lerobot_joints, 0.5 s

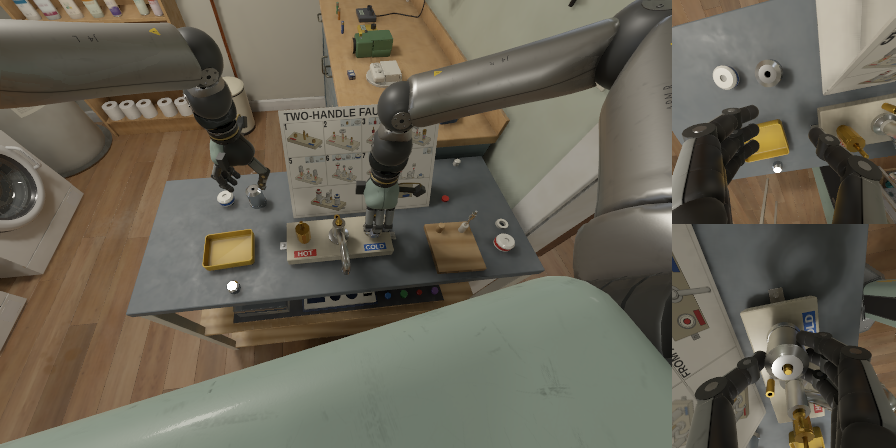R joints 105 43 -122 116 -65 3 -4, 452 -219 100, -4 3 -100, -96 28 5, 41, tips 0 -27 145, 23 22 146, 0 31 147, -23 21 145. L joints 108 11 -121 79 -65 22 -138, 603 75 166, 1 0 -100, -44 -90 0, 57, tips 0 38 145, 23 -37 147, 0 -37 147, -23 -36 147. Torso joints 760. Base. Head -16 58. Camera 122 -20 672, 51 -14 -85, -27 -96 0
{"right_j1.pos": 104.5, "right_j2.pos": 43.0, "right_j3.pos": -121.9, "right_j4.pos": 115.5, "right_j5.pos": -65.2, "right_j6.pos": 3.0, "right_j7.pos": -4.2, "right_grip.pos": 32, "right_thumb_x.pos": 0.0, "right_thumb_y.pos": -27.4, "right_thumb_z.pos": 144.6, "right_index_x.pos": 23.0, "right_index_y.pos": 22.4, "right_index_z.pos": 145.6, "right_middle_x.pos": 0.0, "right_middle_y.pos": 31.1, "right_middle_z.pos": 146.9, "right_ring_x.pos": -23.0, "right_ring_y.pos": 21.5, "right_ring_z.pos": 145.3, "left_j1.pos": 108.1, "left_j2.pos": 11.1, "left_j3.pos": -121.3, "left_j4.pos": 79.1, "left_j5.pos": -65.3, "left_j6.pos": 21.9, "left_j7.pos": -137.8, "left_grip.pos": 45, "left_thumb_x.pos": 0.0, "left_thumb_y.pos": 38.2, "left_thumb_z.pos": 145.0, "left_index_x.pos": 23.0, "left_index_y.pos": -37.0, "left_index_z.pos": 146.7, "left_middle_x.pos": 0.0, "left_middle_y.pos": -36.5, "left_middle_z.pos": 146.8, "left_ring_x.pos": -23.0, "left_ring_y.pos": -36.4, "left_ring_z.pos": 146.5, "t1.pos": 759.8, "forward.pos": 0.0, "left.pos": 0.0, "turn_left.pos": 0.0, "pan.pos": -16.0, "tilt.pos": 58.0}

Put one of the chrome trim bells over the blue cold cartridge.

{"right_j1.pos": 102.9, "right_j2.pos": 42.7, "right_j3.pos": -122.3, "right_j4.pos": 114.6, "right_j5.pos": -64.1, "right_j6.pos": 1.7, "right_j7.pos": -4.7, "right_grip.pos": 21, "right_thumb_x.pos": 0.0, "right_thumb_y.pos": -17.6, "right_thumb_z.pos": 142.2, "right_index_x.pos": 23.0, "right_index_y.pos": 19.5, "right_index_z.pos": 144.6, "right_middle_x.pos": 0.0, "right_middle_y.pos": 19.1, "right_middle_z.pos": 143.9, "right_ring_x.pos": -23.0, "right_ring_y.pos": 22.5, "right_ring_z.pos": 145.3, "left_j1.pos": 108.1, "left_j2.pos": 11.0, "left_j3.pos": -121.3, "left_j4.pos": 79.0, "left_j5.pos": -65.3, "left_j6.pos": 22.0, "left_j7.pos": -137.8, "left_grip.pos": 46, "left_thumb_x.pos": 0.0, "left_thumb_y.pos": 39.0, "left_thumb_z.pos": 145.0, "left_index_x.pos": 23.0, "left_index_y.pos": -37.4, "left_index_z.pos": 146.7, "left_middle_x.pos": 0.0, "left_middle_y.pos": -36.9, "left_middle_z.pos": 146.9, "left_ring_x.pos": -23.0, "left_ring_y.pos": -36.7, "left_ring_z.pos": 146.5, "t1.pos": 759.8, "forward.pos": 0.0, "left.pos": 0.1, "turn_left.pos": 0.0, "pan.pos": -15.8, "tilt.pos": 58.0}
